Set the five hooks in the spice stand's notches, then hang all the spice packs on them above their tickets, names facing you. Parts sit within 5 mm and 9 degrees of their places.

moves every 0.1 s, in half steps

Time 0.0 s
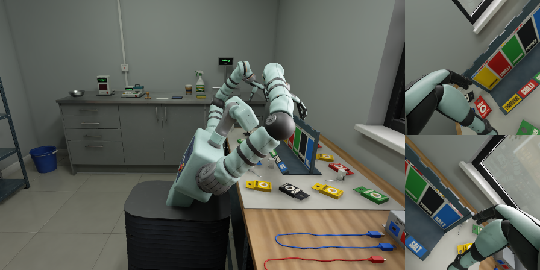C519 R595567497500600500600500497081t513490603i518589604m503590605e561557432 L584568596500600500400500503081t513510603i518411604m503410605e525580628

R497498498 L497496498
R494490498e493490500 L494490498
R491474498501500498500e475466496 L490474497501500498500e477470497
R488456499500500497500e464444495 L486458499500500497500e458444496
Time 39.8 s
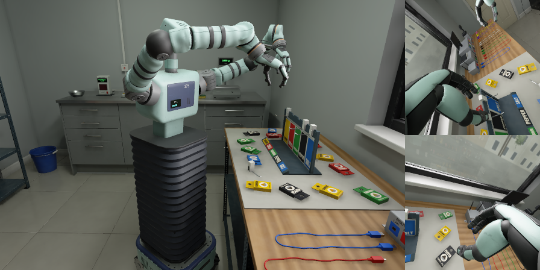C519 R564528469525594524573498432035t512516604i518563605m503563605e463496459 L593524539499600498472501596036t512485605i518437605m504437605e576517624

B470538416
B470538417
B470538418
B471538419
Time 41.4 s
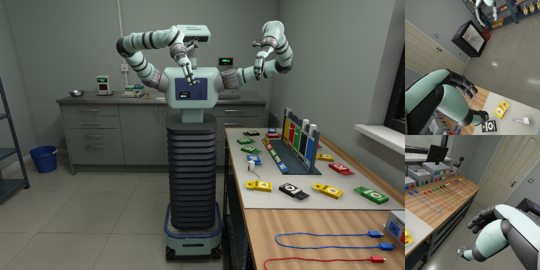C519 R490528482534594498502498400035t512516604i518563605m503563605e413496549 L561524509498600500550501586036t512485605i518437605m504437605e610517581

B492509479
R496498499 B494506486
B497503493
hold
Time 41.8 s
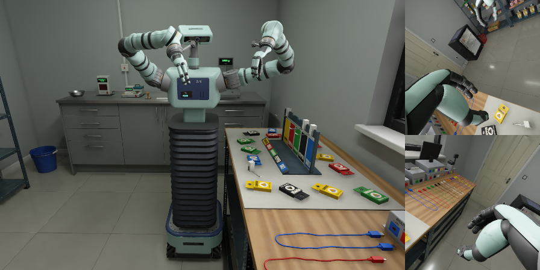C519 R487528485534594497497498400035t512516604i518563605m503563605e412496555 L559524509498600500554501584036t512485605i518437605m504437605e611517578

hold
hold
hold
L499496504
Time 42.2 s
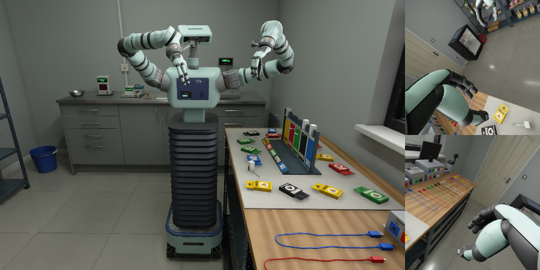C519 R486528484534594497497498400035t512516604i518563605m503563605e412496555 L558524508498600500554501584036t512485605i518437605m504437605e611517578

hold
hold
hold
hold
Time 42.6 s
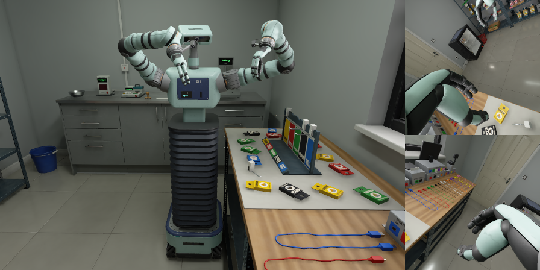C519 R487528485534594497497498400035t512516604i518563605m503563605e412496555 L559524508498600500554501584036t512485605i518437605m504437605e611517578

L496512502500496497500t500502500i500498500m500498500
L497532500499490492500
L497554500500482487500
L496574499499476484500
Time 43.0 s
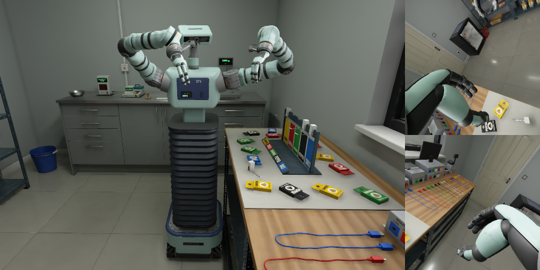C519 R487528485534594497497498400035t512516604i518563605m503563605e412496555 L558531508504600500548498588039t512486605i518435605m504435605e612518579

L495586496497472480500
L494592495499470479500
L494594495499470479500
L494596495499470479500
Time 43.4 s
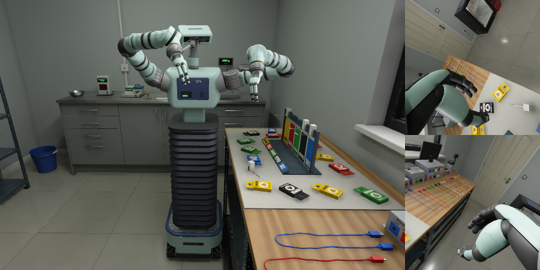C519 R486528485534594497497498400035t512516604i518563605m503563605e412496555 L558552507519598501526494596039t512487605i518435605m504435605e611522576

L494594495497470478500
L494594495497470478500
L494594495497470480500
L495596496497470480500
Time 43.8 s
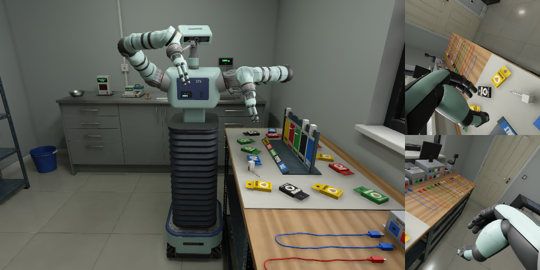C519 R487528485534594497497498400035t512516604i518563605m503563605e412496555 L558571505532595505506493600039t512487605i518435605m504435605e607529567

L495596496499470479500
L495594494499468479500
L495594494497468478500
L494594495499470479500
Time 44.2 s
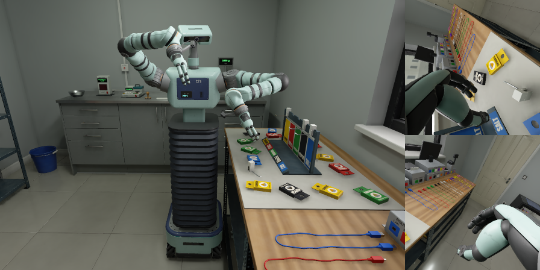C519 R486528485534594497497498400035t512516604i518563605m503563605e412496555 L558595504546587515478495597039t512487605i518435605m504435605e597538555

L495588496498474483500
L497578498498480486500
L498558499497488490500
L499536502499494494500
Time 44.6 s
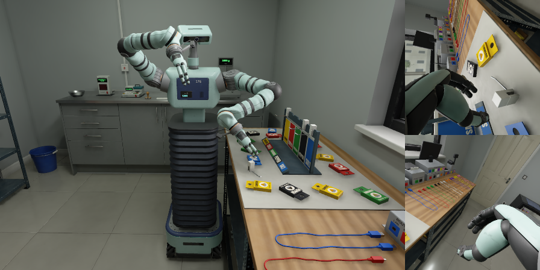C519 R486528485534594497497498400035t512516604i518563605m503563605e412496555 L558613503553582522463500593039t512487605i518435605m504435605e588548548

L499516504
hold
L499496502
hold
L499498502
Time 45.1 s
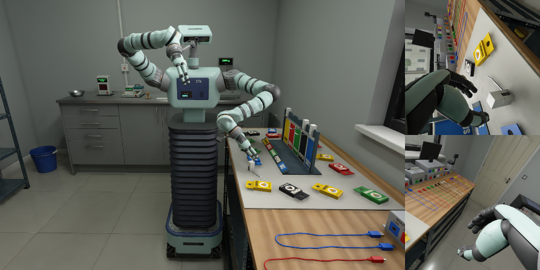C519 R486528485534594497497498400035t512516604i518563605m503563605e412496555 L558615503553582522462500592039t512487605i518435605m504435605e587550548

L499504502500498500500
L499510502
L499520502
L500528503497500500500t500496500i500503500m500503500
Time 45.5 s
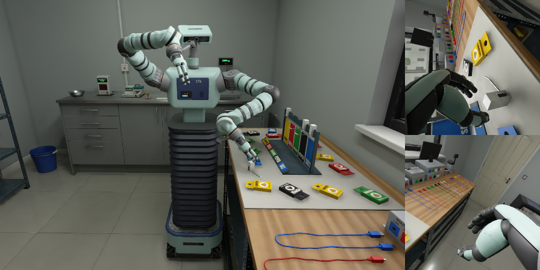C519 R486528485534594497497498400035t512516604i518563605m503563605e412496555 L558618502553582523461499592039t512487605i518435605m504435605e586552547

L500528503t500494500i500505500m500505500
L500526503i500505500
L499516502t500495500i500505500m500505500
L498508503t500495500i500505500m500505500
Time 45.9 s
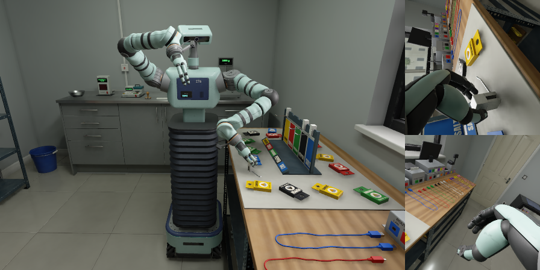C519 R486528485534594497497498400035t512516604i518563605m503563605e412496555 L558624503553582522461500592030t513482605i518440605m504439605e585556548

Lt500495500i500505500m500505500
Lt500495500i500506500m500505500
Lt500495500i500506500m500505500
L499496502500498500500t500495500i500506500m500505500
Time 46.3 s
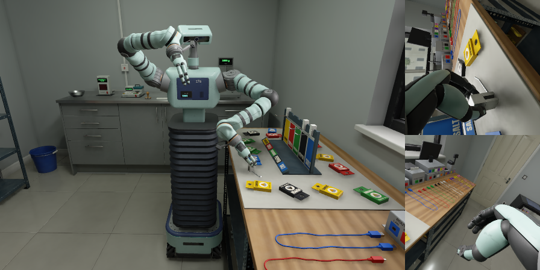C519 R486528485534594497497498400035t512516604i518563605m503563605e412496555 L558625503553582522461500592018t513477605i518446606m504446605e585556548

Lt500496499i500503499m500501500
Lt501488496i499506497m500502498
Lt502481493i499510496m500504497
Lt502480493i499512496m500506498
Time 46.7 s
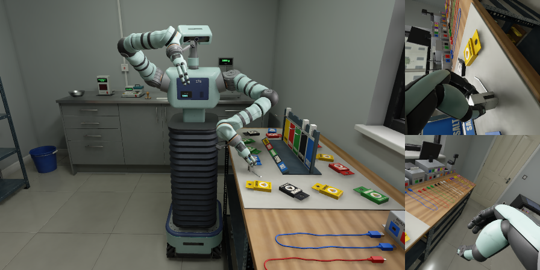C519 R486528485534594497497498400035t512516604i518563605m503563605e412496555 L558625502553582523460500592016t513475604i518447605m504446605e585556548

Li499513496m500507498
L500486503
L500476503499502502500
L502464507499504504500
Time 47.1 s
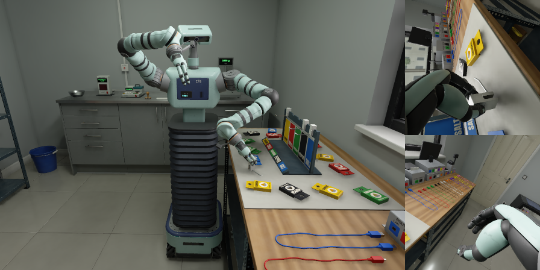C519 R486528485534594497497498400035t512516604i518563605m503563605e412496555 L558623503552582522461500592015t513474604i517447605m503447605e586555548

L507454510498506509500
L519452515498510516500
L529454522497514520500
L535454527496520525500
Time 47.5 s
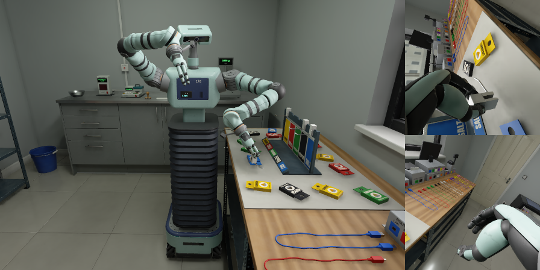C519 R486528485534594497497498400035t512516604i518563605m503563605e412496555 L562613505544588517468498595015t513474604i517447605m503447605e596548555

L538454529493524525500
L540454530492524524500
L541454532489526521500
L541454532487528517500
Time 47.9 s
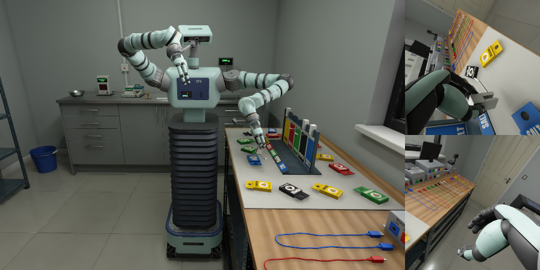C519 R487528485534594497497498400035t512516604i518563605m503563605e412496555 L570604511530595503487501599015t513474604i517447605m503447605e613538574

L541454532487530513500
L541454529487532507500
L541456529486534505500
L539456528487534500500
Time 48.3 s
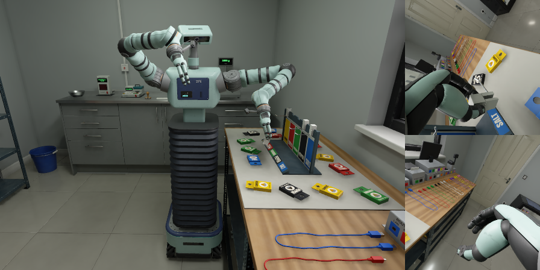C519 R487528485534594497497498400035t512516604i518563605m503563605e412496555 L579595517522597487511511599015t513474604i517447605m503447605e619525596

L537458528485532496500t500482493
L534460528485532493500
L534462528487532490500
L531462529489532489500
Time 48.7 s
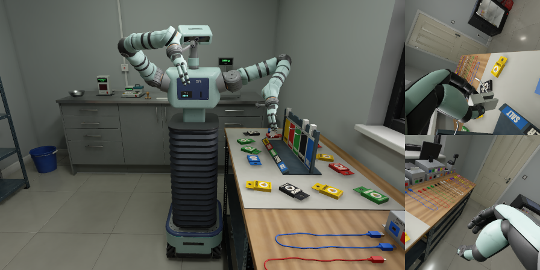C519 R486528485534594497497498400035t512516604i518563605m503563605e412496555 L588586522522593471536519591015t512474604i517447605m503447605e618514612

L529462527490532487500
L528464529491532486500
L525466529491532486500
L524466528492532484500
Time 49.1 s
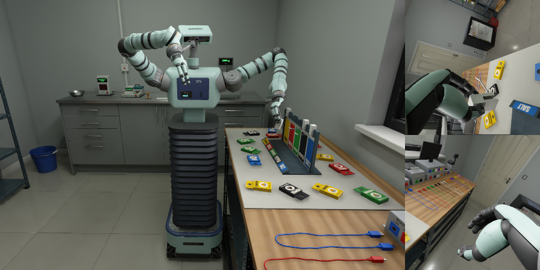C519 R487528485534594497497498400035t512516604i518563605m503563605e412496555 L594579528524588459559521578015t511474604i517447605m503447605e613505623

L525466527492532484500
L525466527494532485500
L527466528494532485500
L529470527495532484500t502482494
